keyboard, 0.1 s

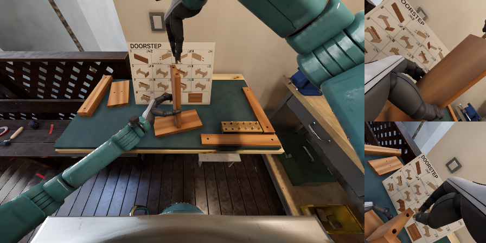R -18 160 392, 0 100 1, -42 0 91, 0, tips 15 38 124, 16 56 126, 6 44 64. L -29 343 363, 97 0 26, 26 0 -97, 68, tips 16 -5 125, 21 -88 126, 4 -89 125. Base. Head 0 52. Camera 508, 0 78 62, 100 0 0

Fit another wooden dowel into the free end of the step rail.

L> x15
